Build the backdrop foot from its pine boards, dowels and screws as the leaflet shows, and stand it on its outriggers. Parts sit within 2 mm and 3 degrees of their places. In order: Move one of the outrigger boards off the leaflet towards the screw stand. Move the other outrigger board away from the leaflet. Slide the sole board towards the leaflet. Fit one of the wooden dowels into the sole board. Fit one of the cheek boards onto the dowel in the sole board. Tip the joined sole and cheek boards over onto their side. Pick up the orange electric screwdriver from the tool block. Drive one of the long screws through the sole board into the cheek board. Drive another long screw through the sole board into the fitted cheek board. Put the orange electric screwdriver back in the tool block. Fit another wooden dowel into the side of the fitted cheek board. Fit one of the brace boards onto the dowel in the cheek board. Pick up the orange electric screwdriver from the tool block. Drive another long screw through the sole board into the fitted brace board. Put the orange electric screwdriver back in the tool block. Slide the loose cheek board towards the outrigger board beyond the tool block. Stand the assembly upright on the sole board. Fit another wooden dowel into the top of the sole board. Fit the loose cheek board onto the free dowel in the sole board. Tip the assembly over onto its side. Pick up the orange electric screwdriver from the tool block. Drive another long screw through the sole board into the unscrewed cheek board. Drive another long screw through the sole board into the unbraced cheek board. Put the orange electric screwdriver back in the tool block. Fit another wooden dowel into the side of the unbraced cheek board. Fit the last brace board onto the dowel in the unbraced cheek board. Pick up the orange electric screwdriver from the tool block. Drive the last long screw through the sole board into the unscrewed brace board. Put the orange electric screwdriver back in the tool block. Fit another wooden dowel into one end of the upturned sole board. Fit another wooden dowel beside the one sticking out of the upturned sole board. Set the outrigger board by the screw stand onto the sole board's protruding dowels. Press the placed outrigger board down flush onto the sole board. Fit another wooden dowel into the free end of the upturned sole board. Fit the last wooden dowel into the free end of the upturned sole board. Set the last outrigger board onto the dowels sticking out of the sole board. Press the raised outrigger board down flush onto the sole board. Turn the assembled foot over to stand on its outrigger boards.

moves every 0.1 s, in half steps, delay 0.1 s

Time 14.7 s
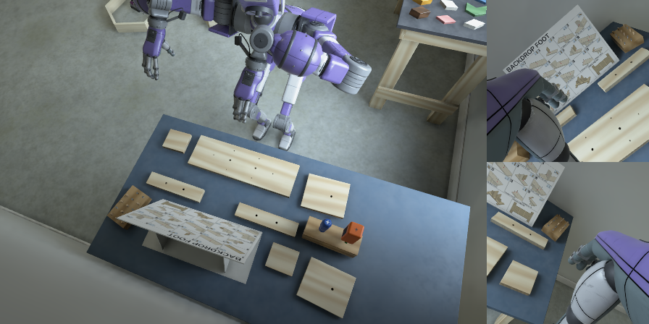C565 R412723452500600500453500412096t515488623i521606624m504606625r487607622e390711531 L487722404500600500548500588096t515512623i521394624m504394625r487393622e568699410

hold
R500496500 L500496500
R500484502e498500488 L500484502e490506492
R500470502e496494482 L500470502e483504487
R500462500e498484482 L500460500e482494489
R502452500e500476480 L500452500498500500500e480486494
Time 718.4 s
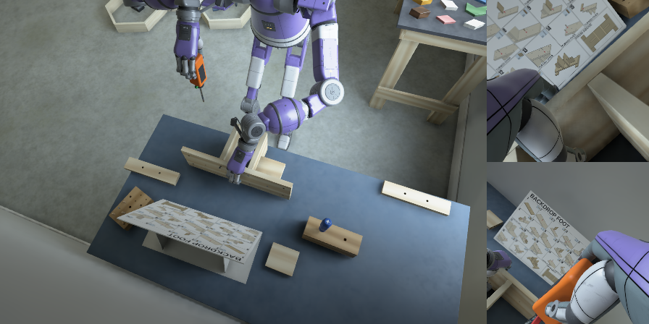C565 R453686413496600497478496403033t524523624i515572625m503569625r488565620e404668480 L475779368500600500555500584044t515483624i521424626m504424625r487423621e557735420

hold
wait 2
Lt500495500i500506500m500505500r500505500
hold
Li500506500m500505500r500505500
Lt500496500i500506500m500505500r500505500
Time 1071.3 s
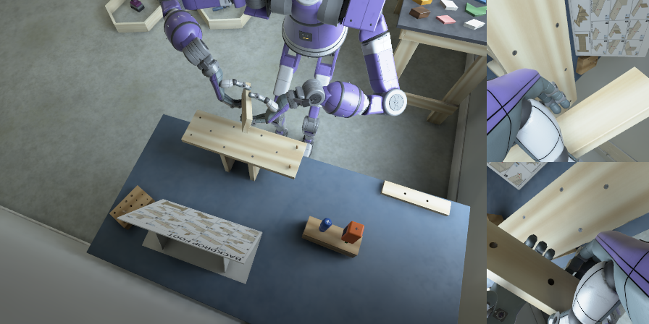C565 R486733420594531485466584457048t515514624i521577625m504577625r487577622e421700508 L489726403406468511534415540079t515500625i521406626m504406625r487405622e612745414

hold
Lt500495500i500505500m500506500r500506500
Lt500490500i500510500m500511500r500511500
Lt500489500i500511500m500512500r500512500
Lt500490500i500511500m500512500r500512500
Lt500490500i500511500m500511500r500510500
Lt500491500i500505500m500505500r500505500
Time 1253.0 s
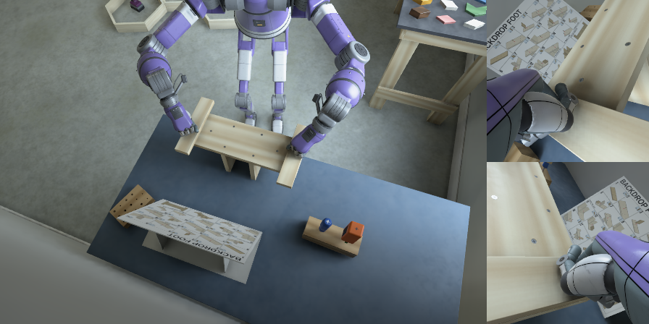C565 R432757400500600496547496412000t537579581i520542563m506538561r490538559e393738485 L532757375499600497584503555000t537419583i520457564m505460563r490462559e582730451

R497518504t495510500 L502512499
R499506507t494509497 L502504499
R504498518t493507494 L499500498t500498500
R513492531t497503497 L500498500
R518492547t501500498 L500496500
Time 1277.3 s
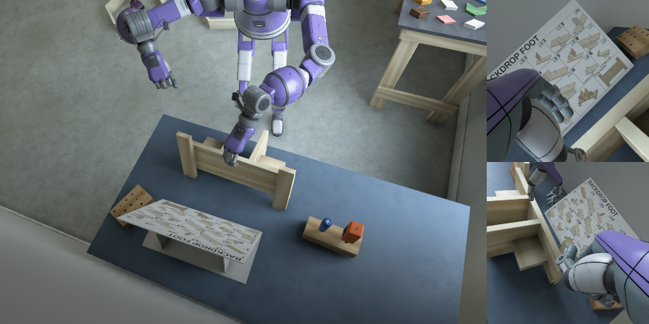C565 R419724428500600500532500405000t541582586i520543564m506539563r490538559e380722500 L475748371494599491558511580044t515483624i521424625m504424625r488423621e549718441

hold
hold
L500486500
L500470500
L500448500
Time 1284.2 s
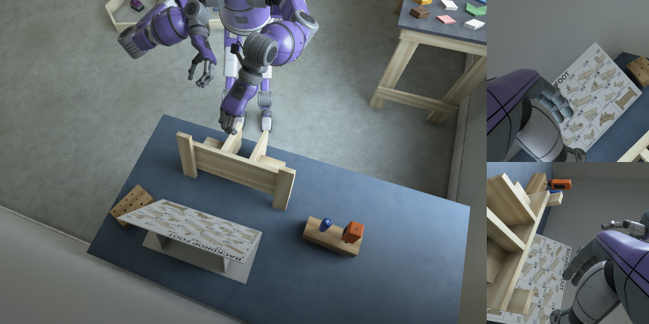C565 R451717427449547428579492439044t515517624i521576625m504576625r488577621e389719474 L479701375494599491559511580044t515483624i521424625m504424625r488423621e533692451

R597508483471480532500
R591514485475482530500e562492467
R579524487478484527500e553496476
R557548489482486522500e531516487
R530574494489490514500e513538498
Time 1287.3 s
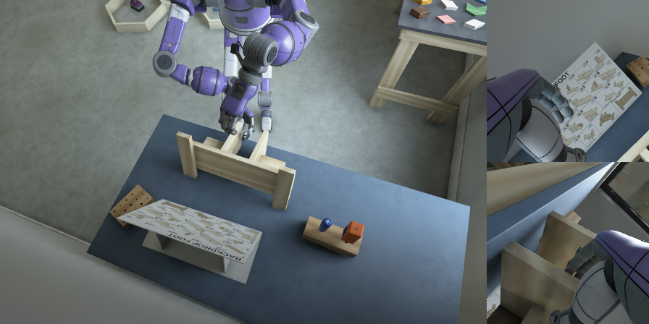C565 R475778407461495408591512461044t515517624i521576625m504576625r488577621e405743471 L479701375494599491559511580044t515483624i521424625m504424625r488423621e533692451

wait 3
Rt500504500i500496500m500496500r500496500
Rt500505500m500495500r500495500
Ri500496500m500495500r500495500
Rt500504500i500496500m500495500r500495500
Rt500503500i500496500m500495500r500495500
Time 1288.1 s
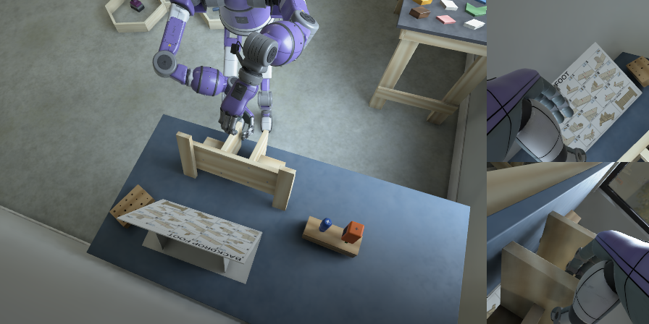C565 R475778407461495408591512461034t515522624i521571625m504570625r488571621e405743471 L479701375494599491559511580044t515483624i521424625m504424625r488423621e533692451

Rt500503500i500496500m500495500r500495500
Rt500504500i500496500m500495500r500495500
Ri500496500m500495500r500495500
Rt500504500i500496500m500495500r500495500
Rt499504500i500496500m500495500r500495500
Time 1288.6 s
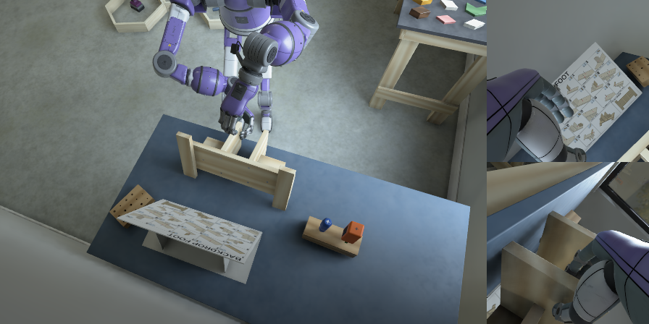C565 R475778407461495408591512461023t516526624i521566625m504563625r488564621e405743471 L479701375494599491559511580044t515483624i521424625m504424625r488423621e533692451

Rt499504500i500496500m500495500r500495500
Rt500504500i500495500m500500499r500495500
Rt500502500i500499500m500501499r500495500
Rt501513496i500494498m500495498r500498499
Rt503529489i499485494m500490497r500496498
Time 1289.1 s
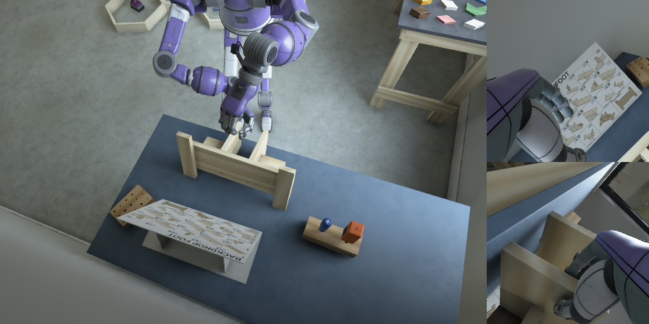C565 R475778407461495408591512461017t515530625i521562626m504561625r488558622e405744471 L479701375494599491559511580044t515483624i521424625m504424625r488423621e533692451

Rt506541478i499477489m501486494r501493497
Rr501494498
Rt505541478i497477489m501486494
hold
hold
Rr500494498
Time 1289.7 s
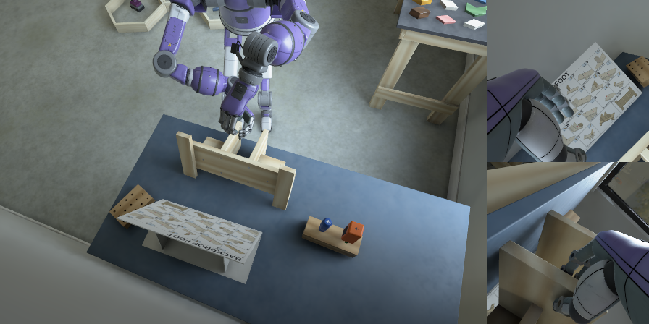C565 R475777407461495408591512461012t517532624i525560625m504559625r488557621e405743471 L479701375494599491559511580044t515483624i521424625m504424625r488423621e533692451

R499498498
R499488498502500499500
R500472500504500498500
R500450500505500497500
R501434502507500496500i494476489r501493497e486458489
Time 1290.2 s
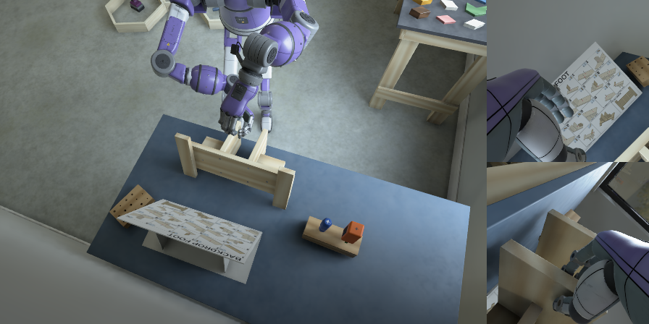C565 R475774407461498408591513461012t518532624i525561625m504559625r487557622e404742471 L479701375494599491559511580044t515483624i521424625m504424625r488423621e533692451

R501424502507500496500e487450488
R501424502507500496500e489454492
R502426499509500496500e488454495
R500428496513500494500t500541478i493475488r501493497e488450495
R494436487516500492500e487448497
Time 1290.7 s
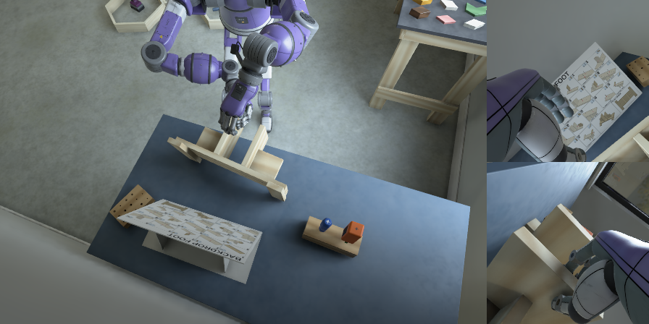C565 R475755406461509408592512462012t520532624i527561625m504558626r487557622e400730469 L479701375494599491559511580044t515483624i521424625m504424625r488423621e533692451

R488448477524500490500
R487462464529500487500t499539479i497475489m501485492r502491496
R482476455533500486500
R479490450535498485500t498539480m500485492
R479500445535498485500t497539479m499486492r500494497
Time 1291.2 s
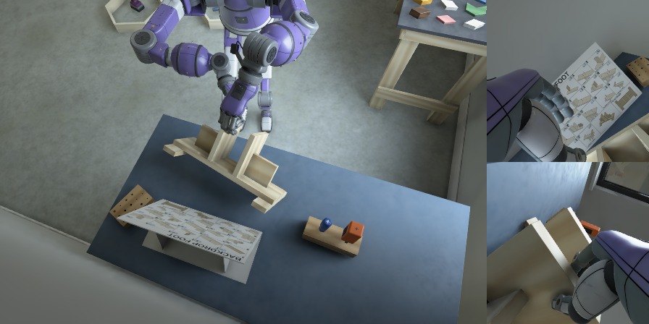C565 R470746396463540416593512465012t519532624i521561625m505558625r489555621e396715470 L479700375494599491559511580044t515483624i521424625m504424625r488423621e533692451

R477510437537498484500e505474497
R480522434538498483500e516478492
R480532434538498483500i499478490m501488494r501497499e525490487
R482540437537498484500e534502483
R486546446531498486500t507545478m501490495r500498499e539514480
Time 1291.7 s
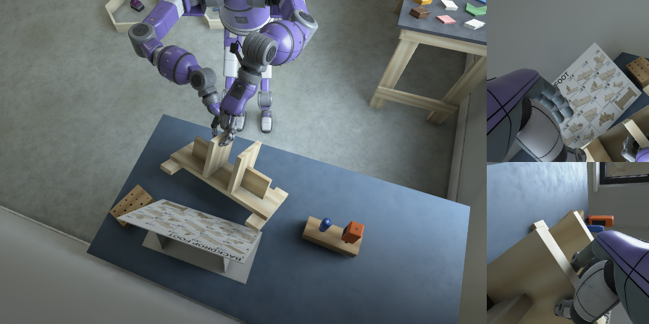C565 R462747381470568433594509467014t513527624i527558625m504554624r488552620e398709469 L479700376494599491559511580044t515483624i521424625m504424625r488423621e533693451

R492548457529496490500i491481491e542522481
R498550470526494494500e543526483
R498546479521496494500e539528485
R495532480516498496500t506543479i502477489m500488494r501497499e540522487
R491510482510498497500t500540479i503475488m501486492e537510488
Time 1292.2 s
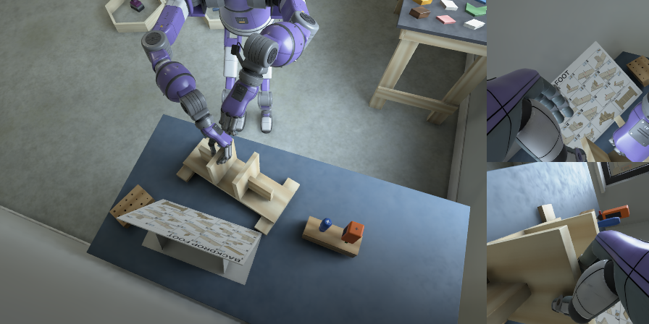C565 R460757370479584451595507471010t522533624i516560625m504557625r488553620e411714463 L480701375494599491559511580044t515483624i521424625m504424625r488423621e533692451

R491508487507500496500t495538480e526508494
R494510492e515506495
R496512496503500501500t491539480i498476489r500497499e511504495
Re505506497
Rt489539479i497478489
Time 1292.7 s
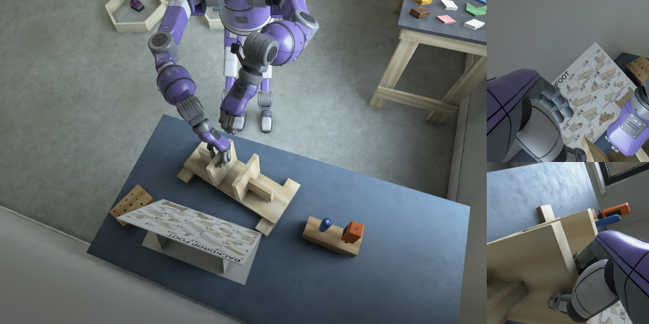C565 R459757369481586453596505471011t524532624i524560625m507556624r488552620e415715462 L479701375494599491559511580044t515483624i521424625m504424625r488423621e533692451

hold
Rt487540479i495479490r500497499
Rt488540479i494480491
Ri496478490r500496498
Rt491539479i501475488m498485492r501494498
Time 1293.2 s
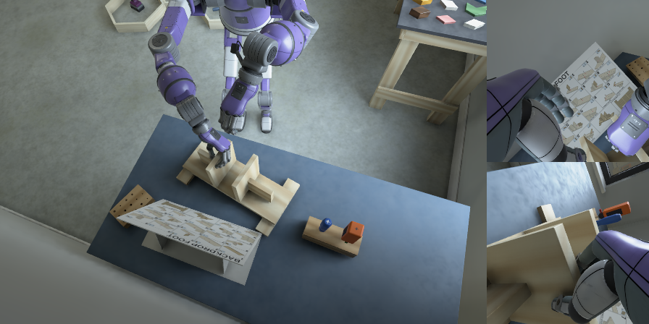C565 R459758369481586454596506471012t519532624i519560625m507557624r488552620e415715462 L479700375494599491559511580044t515483624i521424625m504424625r488423621e533692451

R496512497t495527489i501482493m498490495r501496499
Rt499507498i502495499m500498499r500499500
Rt501500500i501501500m501501500r500501500
Rt500499500i501502500m501502500r500502500
Rt499499500i500503500m501502500r500503500
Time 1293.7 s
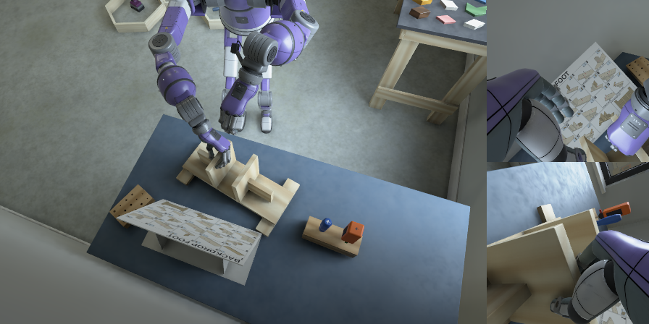C565 R459758368481586453596505471015t520529624i519561625m506558624r488553621e415715462 L479700375494599491559511580044t515483624i521424625m504424625r488423621e533692451

Rt499499500i500503500m501502500r500503500
Rt499494499i500507500m501507500r500510500
Rt497489499i501513500m500513500r500516500
Rt497489500i501513501m500514501
Ri501507501m498510501r500513501
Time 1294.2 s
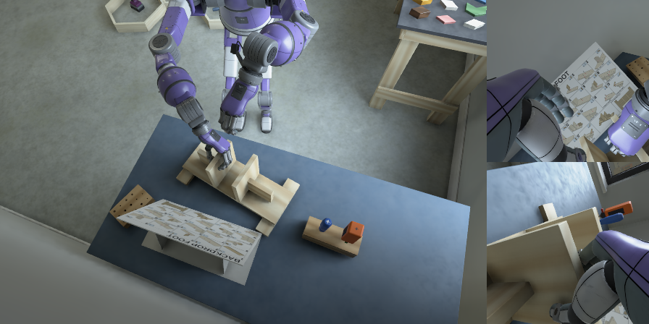C565 R459759368481586454596506471034t518521624i520572625m507569625r488567621e415716462 L479701375494599491559511580044t515483624i521424625m504424625r488423621e533692451

Ri501502500m499505500
Rt499500500m498502500
hold
Rm499500500
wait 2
R501496502
R502486508
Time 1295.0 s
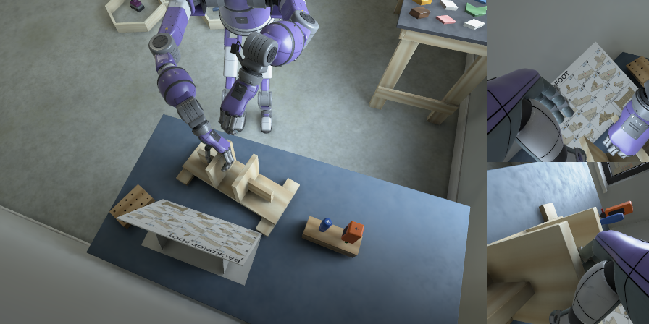C565 R459759368481586454596506471044t516517624i521576625m504576625r488576622e415716462 L479701375494599491559511580044t515483624i521424625m504424625r488423621e533692451

R505470515
R510454524
R513446529e478462505
R510456524
R505472515
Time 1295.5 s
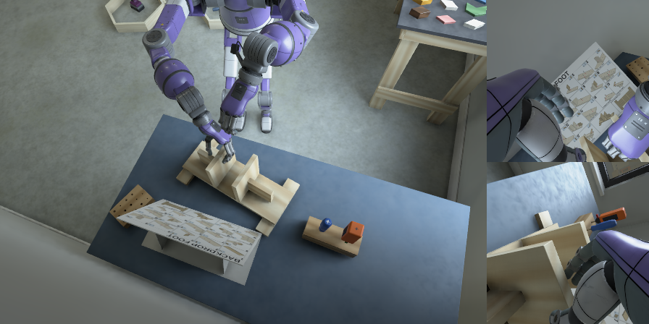C565 R461748374480586453596506471044t516517624i521576625m504576625r488576622e409708464 L479701375494599491559511580044t515483624i521424625m504424625r488423621e533692451

hold
R501496502
hold
hold
hold
R503490505 L512502501500498500500
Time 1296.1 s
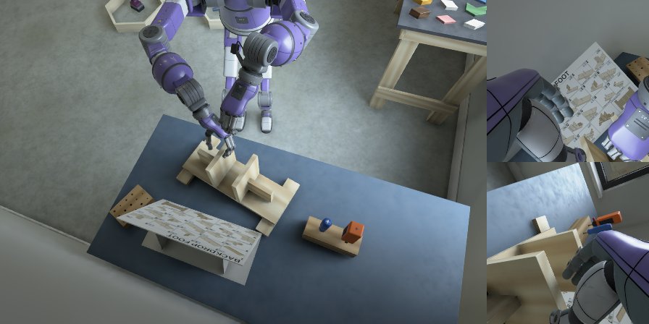C565 R461746375481586454596506471044t516517624i521576625m504576625r488576622e408708464 L479701375494599491559511580044t515483624i521424625m504424625r488423621e533692451

R505476513 L525504501500494500500
R504456525 L550508502500488500500e548506503
R498446537 L566510503500482500500
R476446546 L576512504500480500500
R451450554 L578514503500480500500
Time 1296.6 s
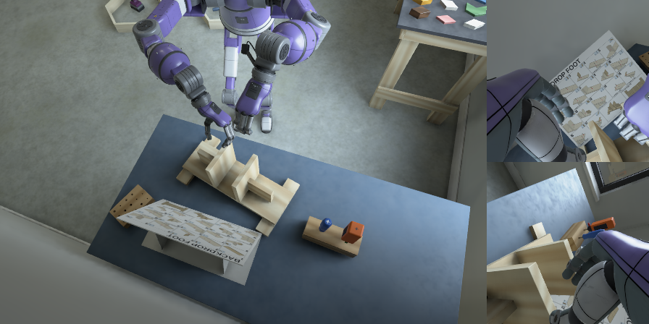C565 R462736382481586453596506471044t516517624i521576625m504576625r488576622e404703466 L491702375495599490550511586044t515483624i521424625m504424625r488423621e542694452

R433456558e424478545 L578512503500480500500
R423458561e423476552 L581512504502480499500
R420460563 L582512503502480499500
R422462564 L580512503500480500500
R423462561 L575512503500480500500
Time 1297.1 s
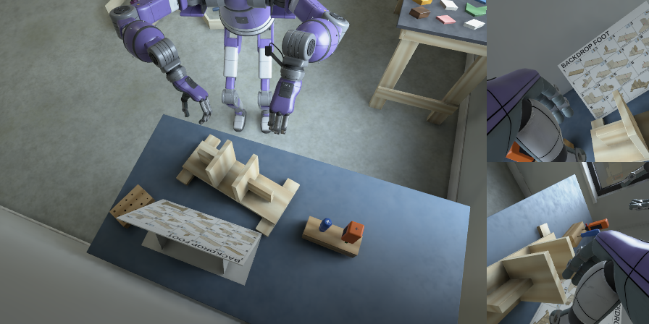C565 R440723400481586453596506471044t516517624i521576625m504576625r488576622e381697482 L516706376497599489531511595044t515483624i521424625m504424625r488423621e561700457

R426464557 L569512503500482500500
R444472544 L553508503500486500500e531500518
R464482527 L532504502500492500500e520498512
R479490513 L518502500
L506502499502498499500
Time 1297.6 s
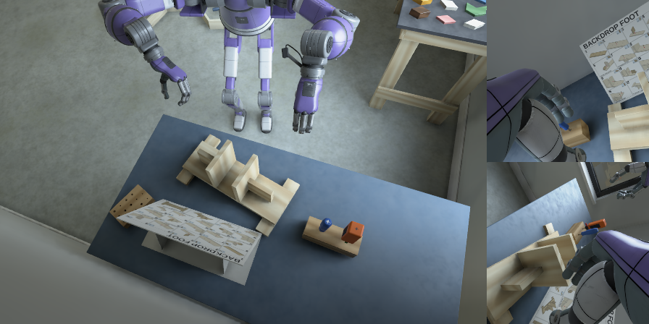C565 R427716411481586453596506471044t516517624i521576625m504576625r488576622e372697493 L528708377498599489520512597044t515483624i521424625m504424625r488423621e568701461

hold
L498500501500500500500
hold
L500500500
hold
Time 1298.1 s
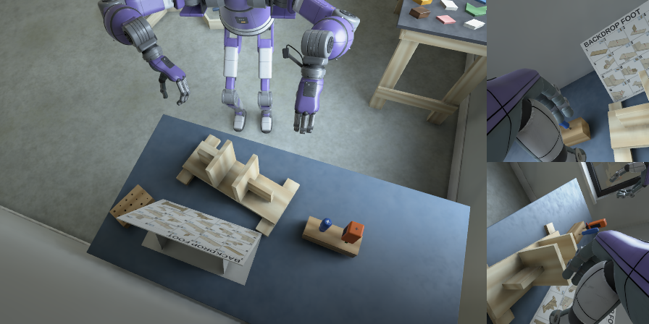C565 R427716411481586454596506471044t516517624i521576625m504576625r488576622e372697492 L528708377498599489520511597044t515483624i521424625m504424625r488423621e568701461

hold
hold
hold
hold
hold
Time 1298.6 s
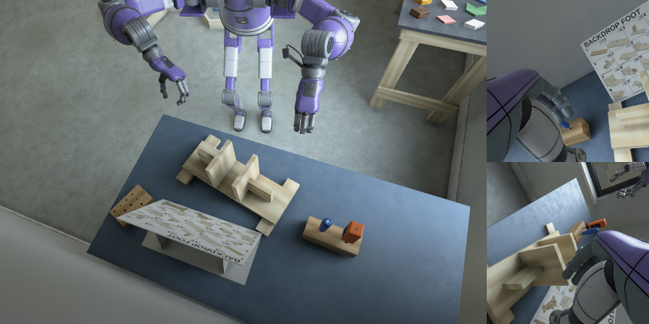C565 R427716411481586454596506471044t516517624i521576625m504576625r488576622e372697492 L528708377498599489520511597044t515483624i521424625m504424625r488423621e568701460

hold
hold
hold
hold
hold
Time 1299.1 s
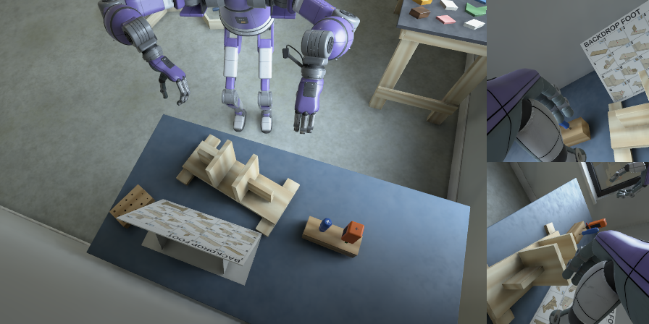C565 R427716411481586454596506471044t516517624i521576625m504576625r488576622e372697492 L528708377498599489520511597044t515483624i521424625m504424625r488423621e568701460

done
